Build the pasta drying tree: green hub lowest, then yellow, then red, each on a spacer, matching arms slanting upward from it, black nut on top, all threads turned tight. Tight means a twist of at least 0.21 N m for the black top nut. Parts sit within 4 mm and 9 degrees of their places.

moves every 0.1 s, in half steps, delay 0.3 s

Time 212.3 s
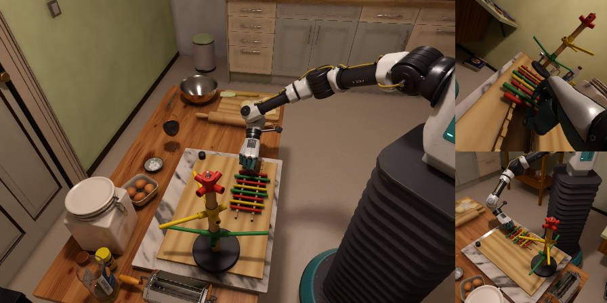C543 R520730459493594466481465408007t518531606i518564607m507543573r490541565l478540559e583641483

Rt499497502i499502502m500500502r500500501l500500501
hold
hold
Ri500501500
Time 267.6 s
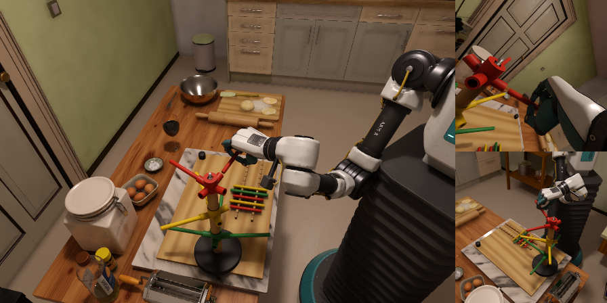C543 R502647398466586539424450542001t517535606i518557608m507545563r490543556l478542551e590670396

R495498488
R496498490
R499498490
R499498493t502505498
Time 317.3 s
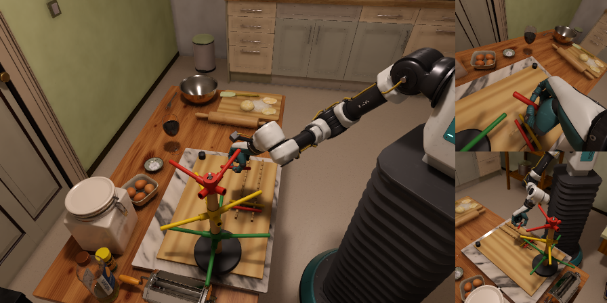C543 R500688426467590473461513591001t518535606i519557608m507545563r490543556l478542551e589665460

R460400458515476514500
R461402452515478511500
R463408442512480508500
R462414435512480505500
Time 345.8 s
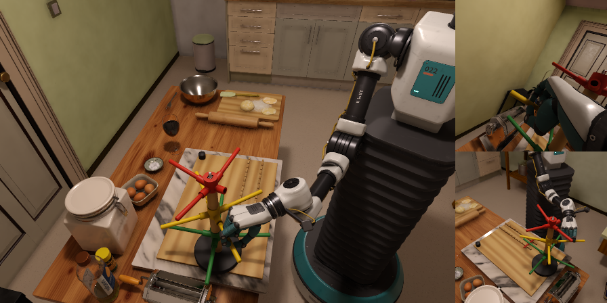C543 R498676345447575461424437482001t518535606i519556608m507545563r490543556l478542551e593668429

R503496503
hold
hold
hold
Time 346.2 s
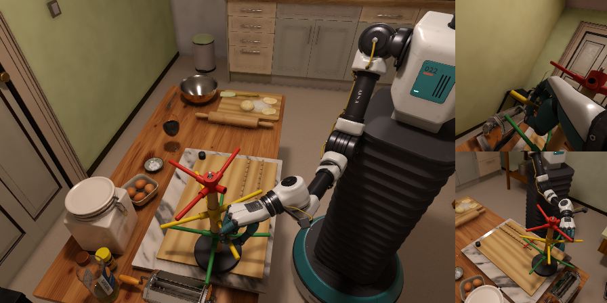C543 R497676347446575461425437482001t518534607i519556608m507545563r490543556l478542551e592669430

Rt501509496i502491495m500500501r500500501l501500501
R501496502502500499500t502515492i503486491
R498496507508496491500t502516491i503485490
R494496511513494481500t502517491i503484489r500501499
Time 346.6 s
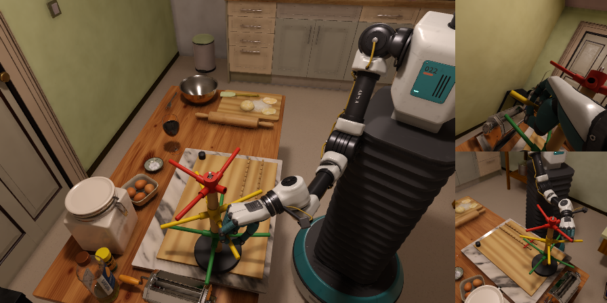C543 R497676347446575461425437482001t518534607i519556608m507545563r490543556l478542551e592669431

R494496511516492473500t502516492m500500499l500500499
R495498510516492467500
R497498508517492461500
R498498507517492461500
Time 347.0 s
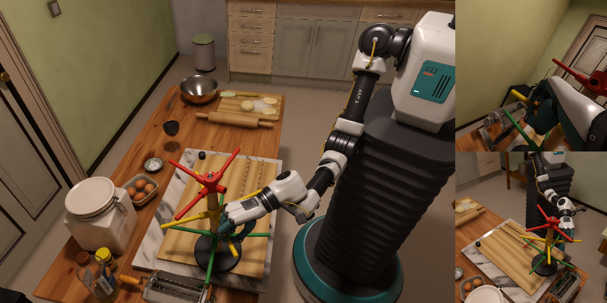C543 R496677349455582464420445476000t518536606i519556608m507545564r490543557l479542552e591668429

R500496506516494467500
R500496506513496475500
R501496507500500500500
R502496509488504526500
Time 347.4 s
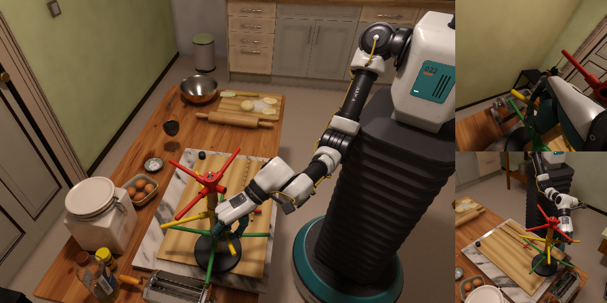C543 R496677351480594472410471467000t518536606i519556608m507545563r490543556l478542551e584663426

R505500509483508539500
R504498510483508541500
R504496502487506527500
R505496496495502512500
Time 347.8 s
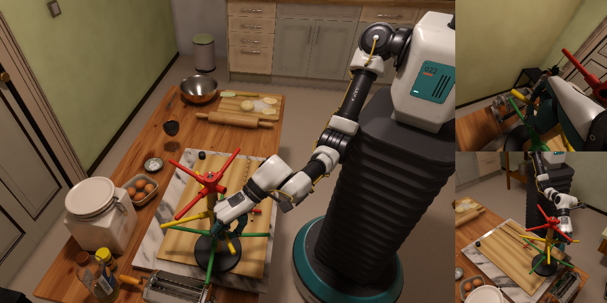C543 R496677351475592471412466468000t519536606i519556608m507545563r490543556l478542551e584663426

R505496496498498504500
R507496499498496501500
hold
hold
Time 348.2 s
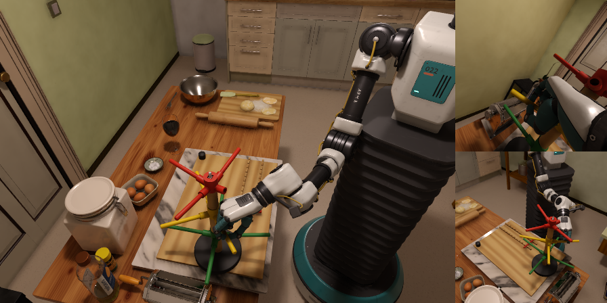C543 R495677351460585466417451473000t518536606i519556608m507545563r490543556l478542551e589667430

hold
hold
R504496502
R505496503500498500500
hold
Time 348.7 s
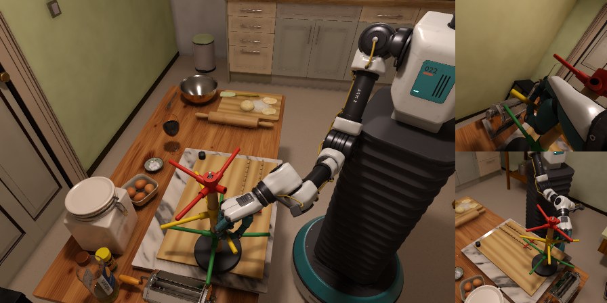C543 R496677351461585465418451472000t518536606i519556608m507545563r490543556l478542551e590668430

hold
hold
R503498500498500501500t501508496i502491494
R503496500497498500500t501500500i500499500
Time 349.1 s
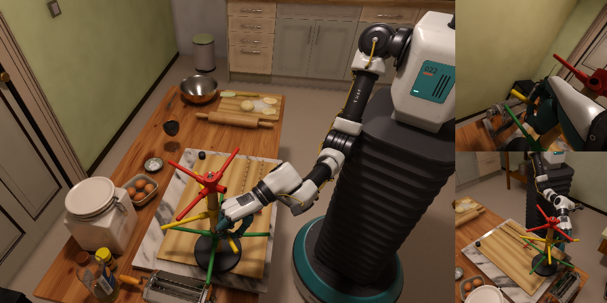C543 R496677352461585465418451471000t518536606i519556608m507545563r490543556l478542551e590668430

Rt500498500i500502500
R506492500t500496500i499504500
R513484494t500493501i499509499m500499503r500499502l500499501
R522472489t499493501m500499506r500500504l500498505
R531460484503496500500t499498500i499505500m500500507r500499504l500499504
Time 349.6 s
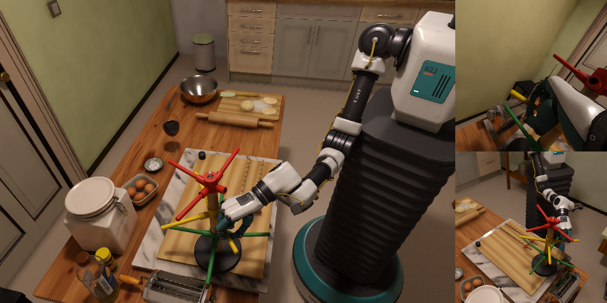C543 R496677351462585463418450471002t519534606i519557609m507545563r490543556l478542551e590668431

R538452486504490499500m500500506r500497504l501498504
R549444505506480495500m499500505r500497504l501499504
R556442531510472494500i500499500m499500504r500499504l501499504
R561452558512468492500r500501503
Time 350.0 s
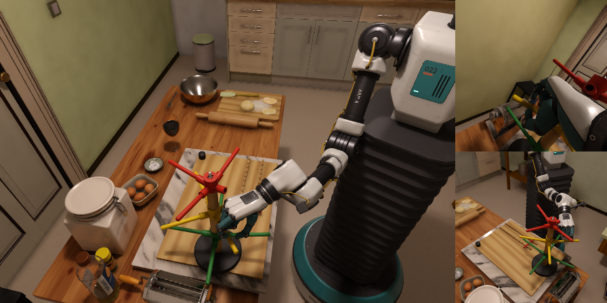C543 R500673350462585464418451470012t518527607i518566608m507544568r490543559l478540554e592668428

R561466577512466492500r500500502
R559480589513466494500r500500502l500500501
R556494595515466495500
R550508597513468494500
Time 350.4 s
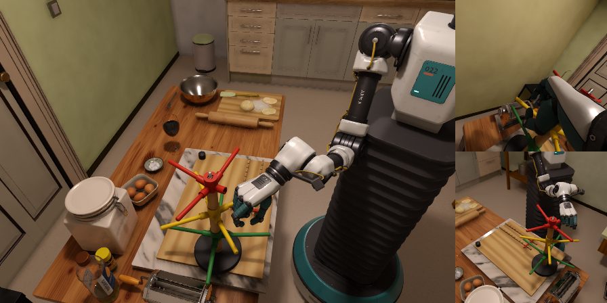C543 R511663354472589463423456454010t518529606i518565608m506544574r490540564l479539559e595669430

R546518598513470494500
R540530598513472494500
R536540593513474494500
R529552589515474495500
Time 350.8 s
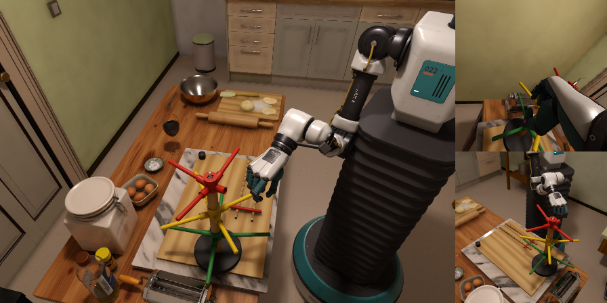C543 R522661373483592466435464433010t518529606i518565608m506544574r490540566l479539560e592675447

R522562584513474497500
R512574575513476497500
R504582565513478497500
R491590553513480497500
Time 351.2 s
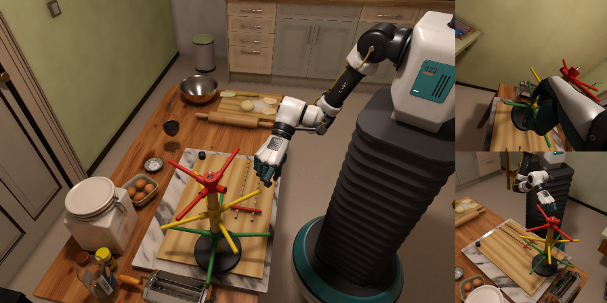C543 R530670393492596473449472419010t518529606i518565608m506544574r490540566l479539560e582674482

R482592540514480498500
R470596526514482498500
R462598517513484499500
R456598507514488501500
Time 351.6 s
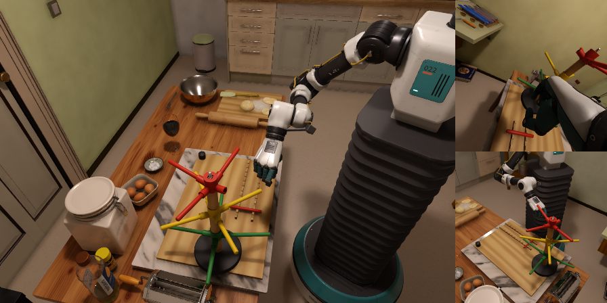C543 R531687408498598481462481409010t518529606i518565608m506544574r490540566l479539560e574658511

R452596499514488501500
R455588494511490501500
R461576494511492501500
R474556501510494502500
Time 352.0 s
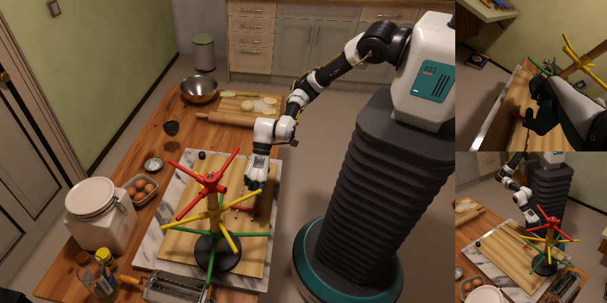C543 R524707413500600490473491404010t518529606i518565608m506544574r490540566l479539560e576662506

R487536506507496502500
R498518507
hold
R503500500501500502500
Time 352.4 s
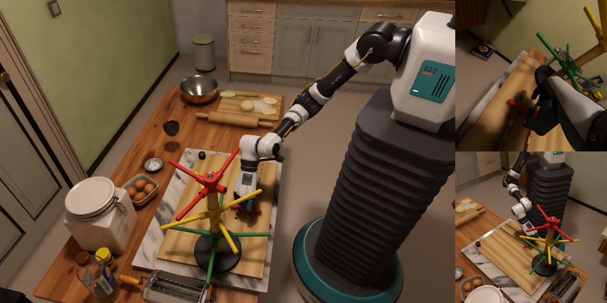C543 R515724413501600498479498402010t518529606i518565608m506544574r490540566l479539560e576669492

hold
hold
hold
hold
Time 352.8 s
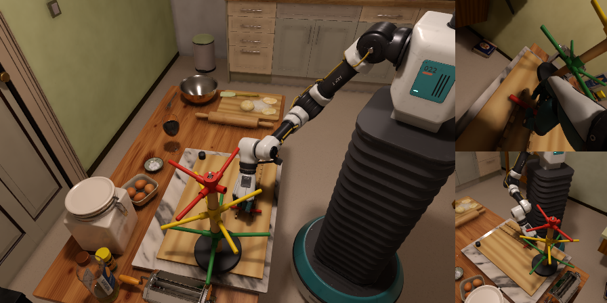C543 R515727414500600500480500402010t518529606i518565608m506544574r490540566l479539560e576669491

hold
hold
R502498499
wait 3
R502514499
R500528497
R500530497500502500500
R502522499
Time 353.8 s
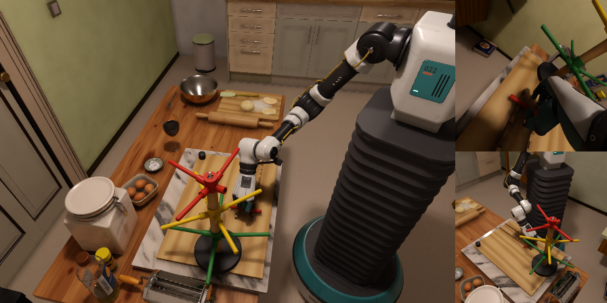C543 R515727414500600500480500402010t518529606i518565608m506544574r490540566l479539560e577669491

R503512500
R502502499500500500500
hold
hold
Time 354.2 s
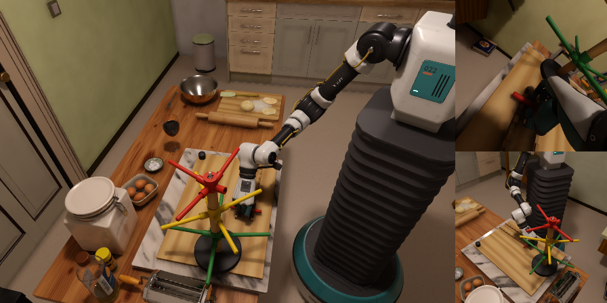C543 R515733413500600500479500402010t518529606i518565608m506544574r490540566l479539560e578671488

hold
Rt500505500i501495500
hold
Ri500495500
Ri500495500
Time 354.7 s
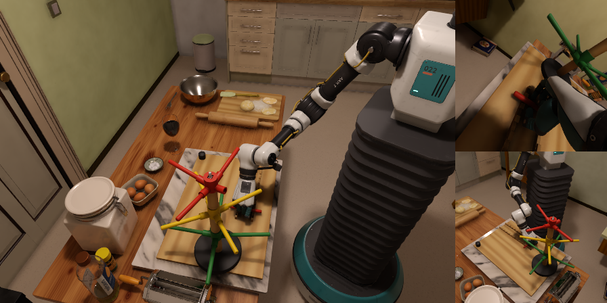C543 R515734413500600500479500402010t518529606i518565608m506544574r490540566l479539560e578671487

Rt500501500i500495500
Rt500497500i501494500
Rt500499499i500498499
Rt501503497i501497497m500500498r500500498l500501498
